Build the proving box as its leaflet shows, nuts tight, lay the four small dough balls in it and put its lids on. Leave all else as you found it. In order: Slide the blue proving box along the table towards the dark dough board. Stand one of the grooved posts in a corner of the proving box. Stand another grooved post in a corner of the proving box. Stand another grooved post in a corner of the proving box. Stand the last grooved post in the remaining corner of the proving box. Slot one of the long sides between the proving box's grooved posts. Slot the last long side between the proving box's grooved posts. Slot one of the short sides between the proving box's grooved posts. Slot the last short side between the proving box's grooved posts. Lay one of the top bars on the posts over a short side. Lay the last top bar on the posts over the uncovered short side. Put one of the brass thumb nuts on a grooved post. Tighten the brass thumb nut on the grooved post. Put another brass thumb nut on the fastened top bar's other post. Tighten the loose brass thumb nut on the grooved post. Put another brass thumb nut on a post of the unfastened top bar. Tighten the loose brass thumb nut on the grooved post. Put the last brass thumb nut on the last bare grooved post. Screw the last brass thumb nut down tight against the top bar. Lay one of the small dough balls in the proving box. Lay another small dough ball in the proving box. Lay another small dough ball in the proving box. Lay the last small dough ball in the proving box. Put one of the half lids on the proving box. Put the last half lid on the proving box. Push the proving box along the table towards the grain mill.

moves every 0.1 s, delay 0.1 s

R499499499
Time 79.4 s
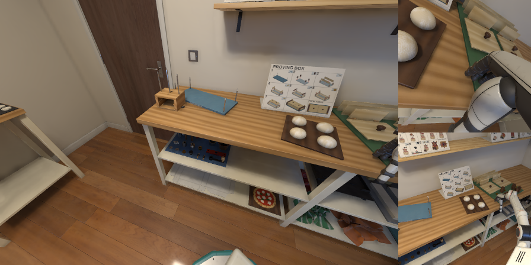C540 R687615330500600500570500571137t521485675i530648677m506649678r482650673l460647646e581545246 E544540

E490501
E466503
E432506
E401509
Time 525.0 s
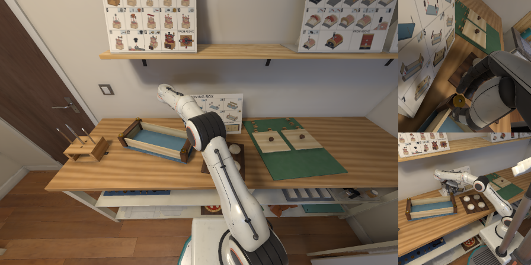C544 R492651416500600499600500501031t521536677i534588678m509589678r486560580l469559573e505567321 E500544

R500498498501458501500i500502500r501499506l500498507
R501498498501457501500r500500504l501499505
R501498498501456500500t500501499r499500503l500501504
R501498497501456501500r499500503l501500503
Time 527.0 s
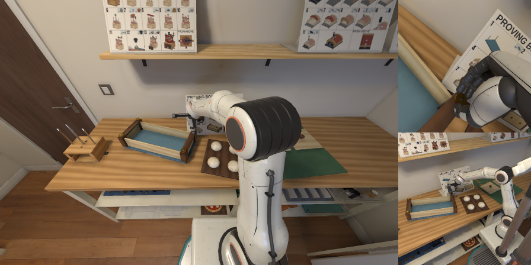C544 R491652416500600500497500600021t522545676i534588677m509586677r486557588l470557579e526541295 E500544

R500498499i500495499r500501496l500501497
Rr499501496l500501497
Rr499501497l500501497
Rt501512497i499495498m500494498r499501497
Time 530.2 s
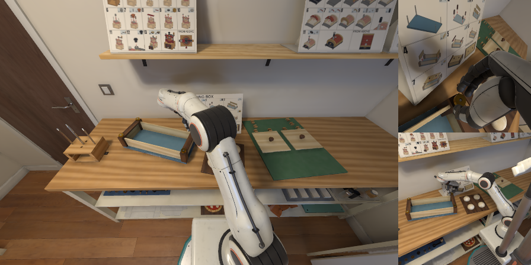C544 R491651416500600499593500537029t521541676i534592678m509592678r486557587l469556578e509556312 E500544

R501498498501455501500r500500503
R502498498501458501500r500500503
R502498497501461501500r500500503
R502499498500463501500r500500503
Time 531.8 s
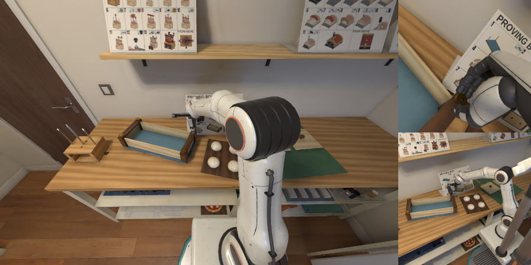C544 R491652416500600500496500600021t522544676i534585678m509587678r486557591l470556582e526542295 E500544

R501499499500519500500r500500496l501501497
R501499499500528500500t501511497i498494498m500493497r500501496l501501497
R501499499500535499500t501513496i499493498m500492497r500501496l500501497
R501499500501540499500t501516495i499492497m500491496r499501496l500500497
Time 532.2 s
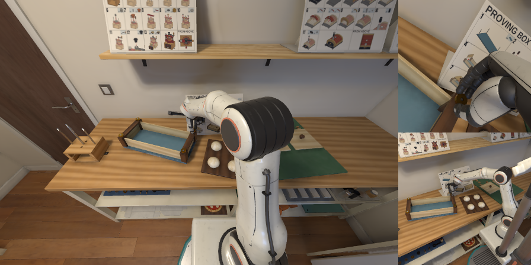C544 R491652416499600499522501597021t521545676i534586678m509587678r486557586l470557578e523542296 E500544

R501499500500543499500r499501496l500501497
R502499500500544499500l500501497
R501499499500544498500r500502498
R501498499499544499500
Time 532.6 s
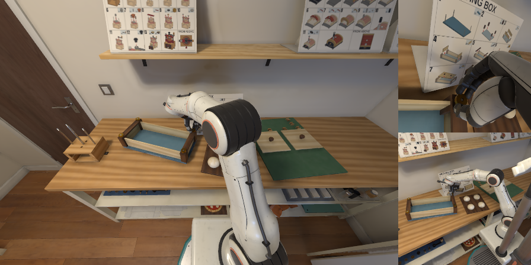C544 R491652416499600500575501566020t521544676i534584677m509586678r486559581l469559574e514549304 E500544

R501499499499543499500t502517495i498494498r500502498l500501499
R502498499499541499500
R502498499499539500500
R502499499499535500500
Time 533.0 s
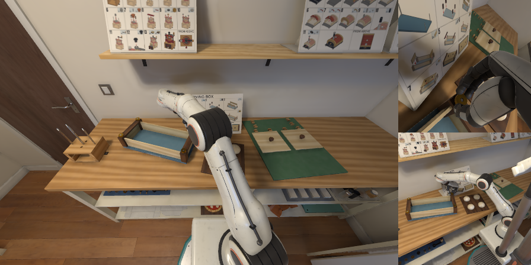C544 R491652416500600501600500507020t521544676i533584677m509587678r486561579l469560572e506564318 E500544

R502499499499530500500t502514496i499495498m500493497
R501499498499522501500t501506499i500498500m500497499
R501499498499513501500t500499500i500501500m500501500
R501497498499506501500t500499500i500501500
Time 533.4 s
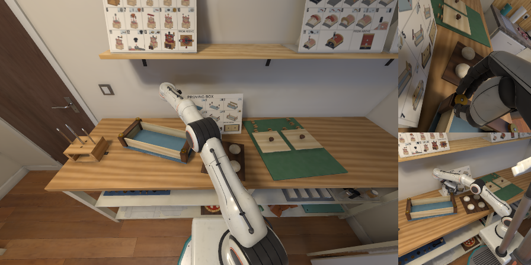C544 R492652416501600500593500463021t521544676i533585678m509587678r486561579l469560572e503581329 E500544

R501497499499501500500t500499500i500502500m500501500
R501495499500490500500t500498500i500502500m500502500
R500495498500478500500i500502500
R499494497500471500500m500502500
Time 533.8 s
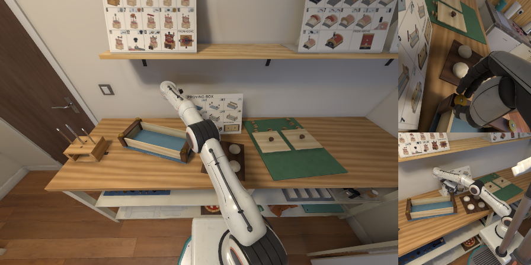C544 R492652416501600499593499464025t521542676i534587678m509589678r486561579l469560572e503581330 E500544

R500496498500468500500i500503500m500502500r500500504l501498505
R500498499501465501500i500503500r500498505l500498504
R500498498501462501500i500503500r500497510l501497507
R501497497501458500500r500499506l500500505
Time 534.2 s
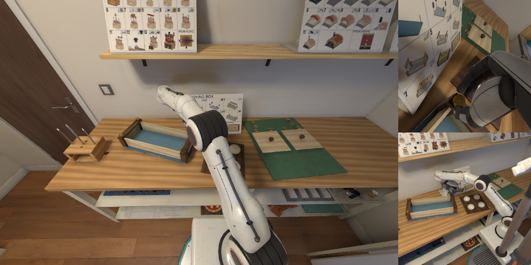C544 R491651416500600499599500510029t521541676i533590678m509591678r486560583l469558576e506564318 E500544

R501497498501457500500r500500505l500501504
R501498498501456501500r500500503l500500502
R501499498501455501500r500500503l500500502
R501498497501458501500r500500503
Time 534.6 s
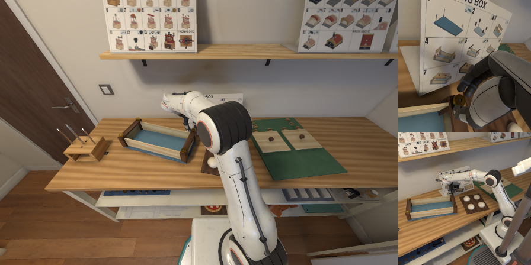C544 R491651416501600499574500568030t521541676i533592678m509592678r486558590l469558581e514549304 E500544

R502498497501461501500r500499502l501499502
R501499498500463502500l501499501
R502502498500468502500l501499501
R502503500501475502500t501504500i500497500m500495499l501499501
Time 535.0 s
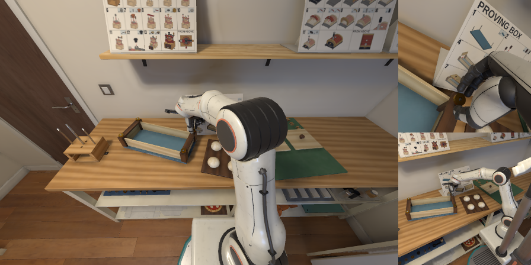C544 R491651415501600498522501597030t521540676i533592678m509592678r486557593l469556583e523542296 E500544

R502502500501486502500t501505500i500496500
R502500500501493502500m500495500
Rt500504500i500501500m500501500
Rt500504499i500499500m500499500
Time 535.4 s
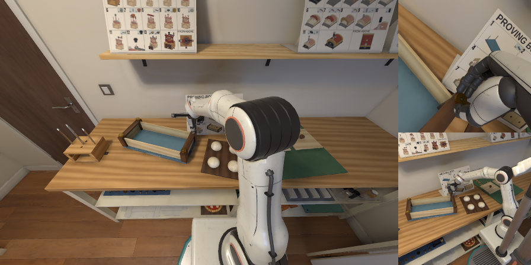C544 R491652416501600499497501600023t521544677i534589678m509588678r486557594l470556584e526541295 E500544

Rt501510497i499495499m499495498r500501496l500500497
Rt501515495i499491498m499491497r500500496l501500496
Rt501515495r500500496
Rt501512497i499493498m500494498r500500496l501501496
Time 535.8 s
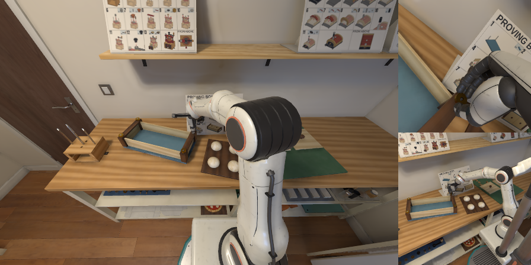C544 R491652416500600500496500600020t522546676i534588678m509587678r486558590l470556582e526541295 E500544

R501499499500503500500t501510497i499495498m500495498r499500496
R501499499500512500500r499501496l500501497
R501499499500521500500i499495499r500501496l500501497
R500499499500530499500t501512497m500494498r500501496l500501497
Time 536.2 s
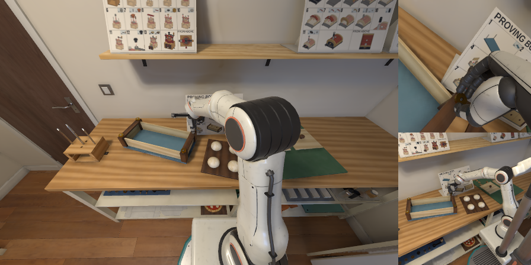C544 R491652416499600499504501600020t522546676i534588677m509587678r486557586l470557578e525542295 E500544

R500499500500537499500t501513496i499493498r500501496l500501497
R501499500501541499500t501515496m500493497l500501497
R501499500500543499500t501516496i498493498r499502498l500501498
R501499500500545498500m500493497
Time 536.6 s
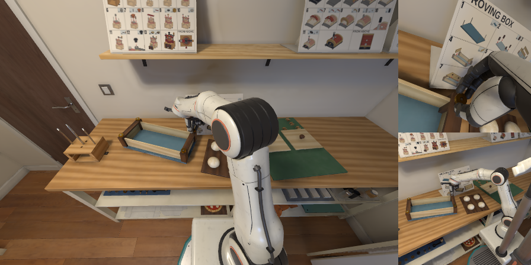C544 R491653416499600500553501585020t521546676i534587678m509586677r486558581l469558574e519545299 E500544

R501499500499544498500r499502499l500501499
R501499500499543499500
R501499500499543499500
R502499499499542499500
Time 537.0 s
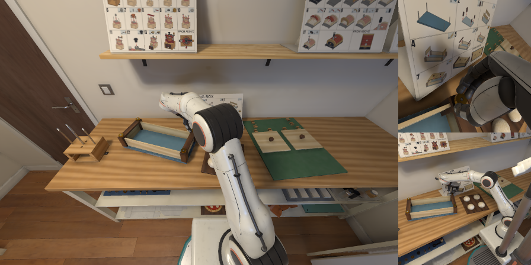C544 R491652416499600500594500535020t521546676i533587678m509586677r485560580l469560572e509557312 E500544

R502499499499538500500
R501499499500533500500
R502499499499529500500t502513496i499495498m500495498
R502499499499520500500t501504499i500498499m500498499
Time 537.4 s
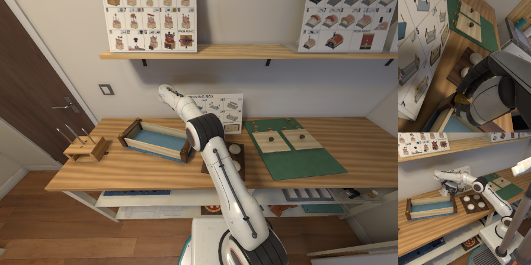C544 R491652416500600501598500478020t520546676i533587678m509586678r485561580l468560572e504574325 E500544

R502499499499511500500t500499500i500501500m500501500
R501497498500504500500t500499500m500501500
R501496499500500500500t500498500i500502500m500502500
R501495499499488500500t501498500i500503500m500502500
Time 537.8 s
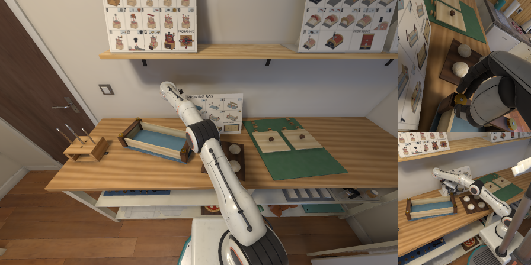C544 R491652416501600500591500459023t520544677i533588678m509588678r485561580l468560572e503583331 E500544

R501495499499477500500t501497500m500503500
R500495497500470501500i500502500r500499502l501498505
R500496497501466501500m500502500r500497509l500498504
R500497498501463500500r500498506l501497508
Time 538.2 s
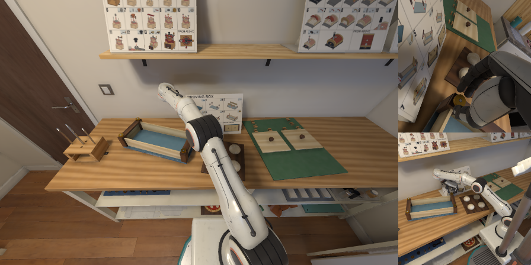C544 R491651416500600499599499486029t521541677i533591678m509591678r485560580l469559573e504572324 E500544

R500498498501460500500l501499503
R501498498500458501500r500500503l502497505
R501498497500457501500l501498504
R501498498501455501500r500500503
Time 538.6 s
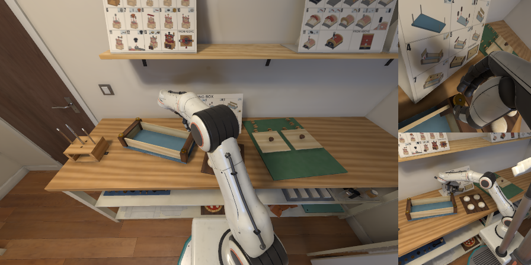C544 R491651416500600499590500543030t521541676i533592678m509592678r485558587l469556580e510555310 E500544

R501498497501456501500r500500503l500501502
R501498497501459501500r500500503
R502499498501461501500l501501501
R502500498501464502500r500499502
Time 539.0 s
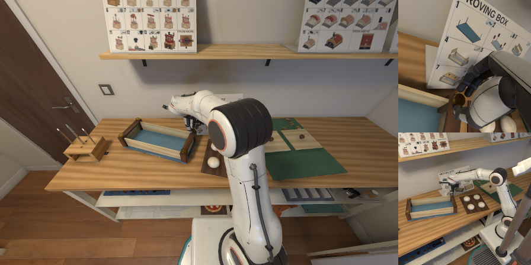C544 R491651416501600498546501589030t521541676i533592678m509592678r486558592l469555584e519544298 E500544

R502502498501470502500
R502503499501478502500t500505500i500496500m500495500
R502502500501486501500
R502501500501494501500i500496500m500499500
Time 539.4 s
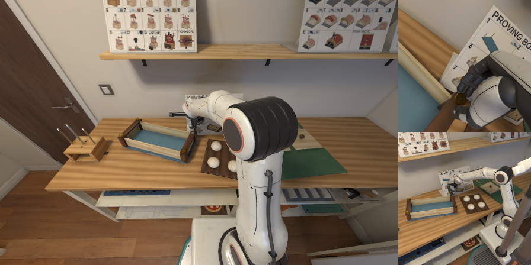C544 R491652416501600499502501600028t521542676i533591678m509591678r486557594l470556584e525542295 E500544

Rt500499500i500496500
Ri500495500
Rt501506498i500498499m500496499r500500499
Rt501513497i499497498m499493498r500500496l500500496
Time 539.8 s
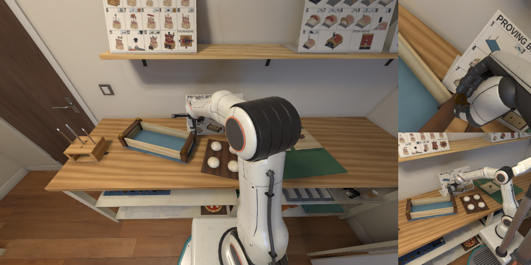C544 R491652416501600500497500600024t521543677i534587678m509590678r486557594l470556584e526541295 E500544

R501499499l501500496
Rt501512497i499495499r500500496l501501496
R501499499500504500500t501512497i499495499m500494498r500500496l501501496
R501499499500514500500r500501496
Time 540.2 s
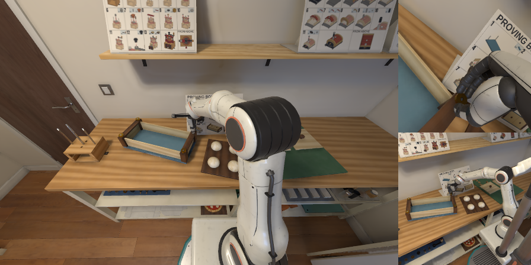C544 R491653416500600500497500600021t521545676i534587678m508588678r486557590l470556580e526541295 E500544

R501499499500523500500t501513497i499494499r500501496l500501497
R501499500500531500500t501514496i499494498m500493497r500501496l500501497
R501499500500537499500t501515496i499493498m500492497r500501496l500501497
R501499500500541499500t502517495i499493497m500491497r500501496l500501497
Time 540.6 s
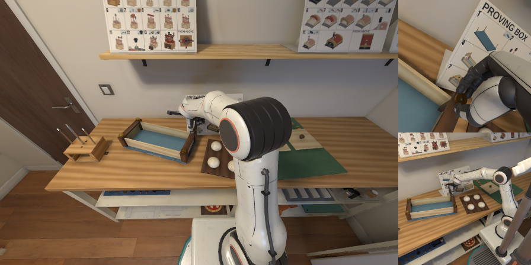C544 R491653416499600499528501596021t521545676i534586678m509588678r486557584l470558576e522543296 E500544

R501499500500543499500r500501497
R502499500500545499500r499502498l500501498
R502498500500544498500
R502499500499544499500
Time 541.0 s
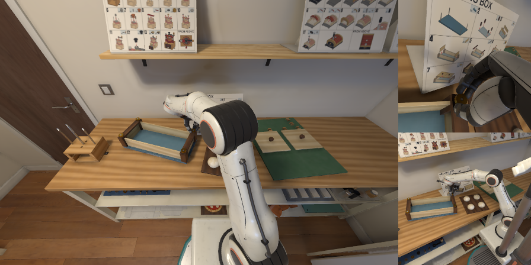C544 R491653416499600500580501560020t521545676i534585677m509587678r486559580l469559573e513550306 E500544

R502499500499542499500r500502499
R502499500499540499500
R502499499499538500500
R502499499499533500500
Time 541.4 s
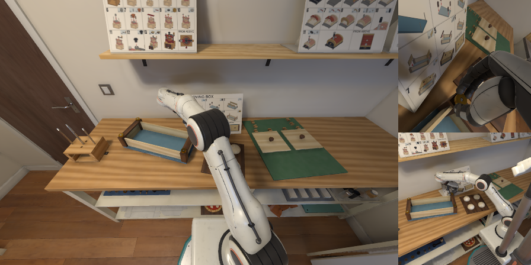C544 R491652416500600501600500501020t520545676i534585677m509587678r486561579l469559572e505566320 E500544

R502499499499527500500t502512497i499497499m499495498
R502499499499519500500t500503500i500499500m500499500
R502499499500510501500t500499500i500501500m500501500
R501498498t500499500i500502500m500501500
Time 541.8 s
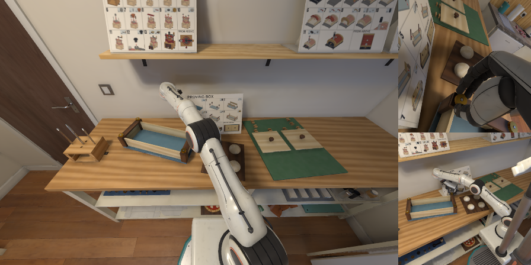C544 R491652416501600500592499461021t520544677i534585677m509588678r486561579l469559572e503582330 E500544

R501496498499497500500t501498500i500502500m500502500
R501494499499485500500t501498500i500503500m500502500
R500494498500476500500i500502500m500503500
R500495497500470500500i500502500m500502499r500498503l501498503
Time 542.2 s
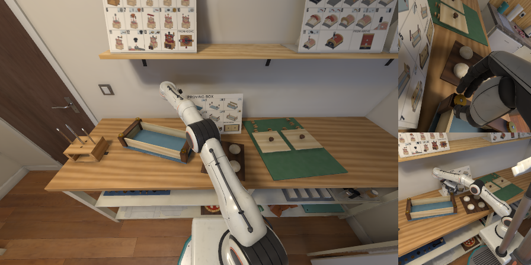C544 R492652416501600499594499467026t520542677i534588677m509590679r486561579l469559572e503580329 E500544

R500497498500466500500i500502501r500499505l500498505
R500498498501463501500i500502501r500495507l501496506
R500498498501460501500r500498508l501498507
R501498498501457501500i500501500r500500506l501500505
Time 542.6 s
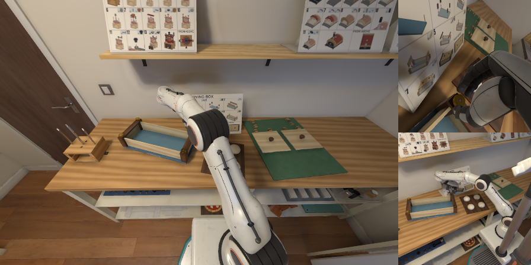C544 R491651416500600499599500516029t521541677i534591678m509592678r486558585l469556577e506562317 E500544

R501498498501457501500r500501505l500501504
R502498497501456501500l501500503
R501498497501456501500r500500502
R501498497501459501500r500499502
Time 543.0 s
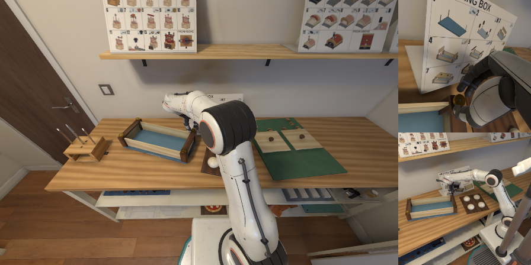C544 R491651416501600499569501573030t521541677i534592678m509592678r486558592l469556583e515548303 E500544

R502499498501461501500l500500501
R502501498501465501500
R502503498501471502500t501501500
R502503499501480502500t501506500i500495500m500495500
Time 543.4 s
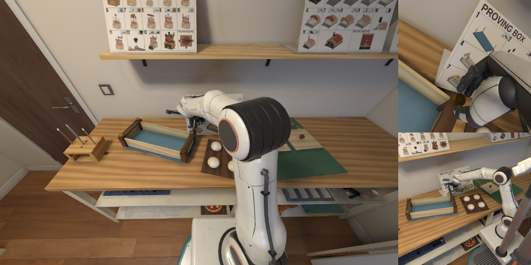C544 R491651416501600499523501597030t521541677i534592678m509592678r486557594l470555584e523542295 E500544

R502501501501489501500
R502500501500495501500t500505500i500495500m500495500
Rt500500499i500501500m500495500
Rt500506498i499497499m500499499r500501499
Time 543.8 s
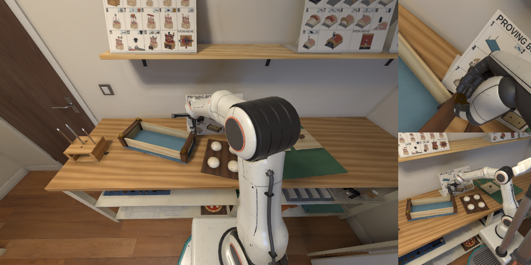C544 R491652416501600499496501600023t522544677i534588678m509588678r486557594l470555585e526542295 E500544

Rt501513496i499494498m499497498r500501496l500501497
Rt501515496i499493498m499496498r500500496l501501496
Rr500500496
R501499499t501515496i499493498m500495498r500500496l501501496
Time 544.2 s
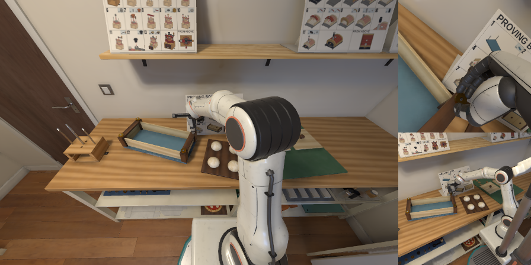C544 R491653416500600499496501600021t522546676i534588678m509587677r486557591l470556582e526542295 E500544

R501499499500506500500t501517495i498492497m500494497r500500496
R501499499500516500500t501518495i498491497r500501496l501501497
R501499499500525500500r500501496l500501497
R501499499501533500500r499501496l500501497
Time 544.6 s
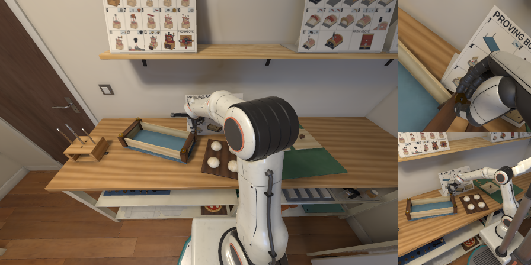C544 R491653416500600499507501600020t521546676i534588678m509587677r486557586l470557578e525542295 E500544

R501499499501539499500t502517495r499501496l500501497
R501499500500542498500
R501499500500544498500r500502498l500501498
R501498500500545499500
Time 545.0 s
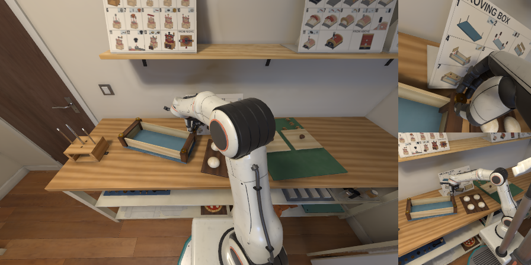C544 R491653416499600500558501581020t521546676i534588678m509586677r486559581l469559574e518546300 E500544

R501498500500544499500
R501499500499544499500m500494498r499502499l500500499
R502499500499542499500
R502499500499540499500
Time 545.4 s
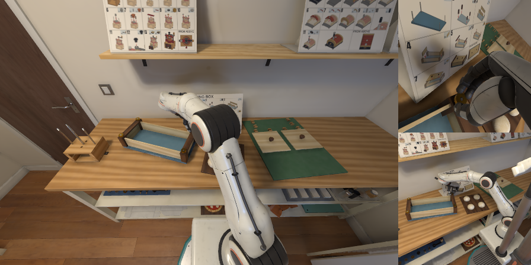C544 R491653416500600501596500528020t521546676i534588678m509586677r486560580l469560573e508558313 E500544

R502499499499536500500
R502499499499532500500
R502499499499526500500t501510498i499495499m500497499
R502499499499516501500t500501500i500499500m500499500
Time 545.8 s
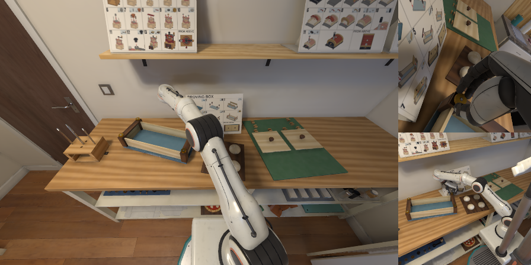C544 R491653416501600501596500474020t521546676i534587678m509586677r485561580l468560572e503576327 E500544

R502498498499508501500t500499500i500501500m500501500
R501498498t501499500i500502500m500502500
R501496499500495500500t501499500i500503500m500503500
R501495499500482500500t501498500i500503500m500503500
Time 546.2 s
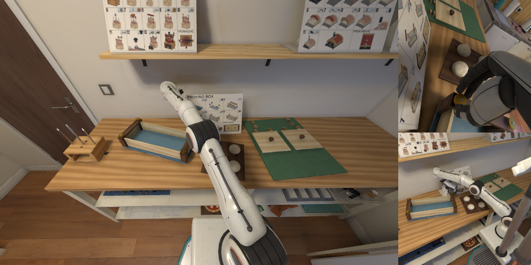C544 R491652416500600500591500458024t520543677i534589678m509588678r485561580l468560572e503584331 E500544

R500494499500473500500t500498499i500501500
R500495498500467500500r500499502l500499502
R501497498500465500500t500499500i500501500m500501500r500497505l501498505
R500498498501463501500i500501500m500501500r500497509l502496506
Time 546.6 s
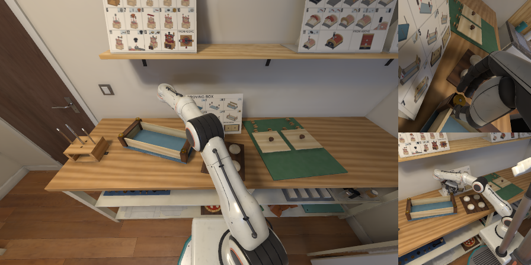C544 R491651416501600499600499493028t521542676i534591678m509591678r485561580l468559573e504570323 E500544

R500498498501460501500m500501500r500499506l501499505
R501498497501457500500r500500505l500500505
R501498497501455500500r500500503l500500504
R501498498501455501500r500500503
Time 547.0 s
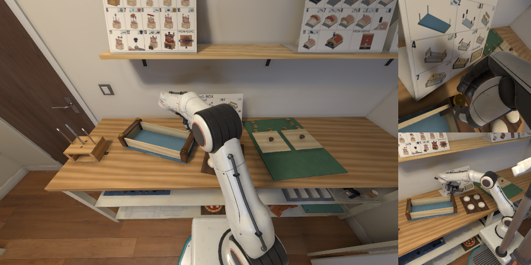C544 R491651416501600499586500550030t521541677i534592678m509592678r486559589l469557580e511553309 E500544

R501498498500457501500r500500503l501500502
R502498497500460501500l501500502
R502498498501462502500r500499502
R502501498501467502500l501499501
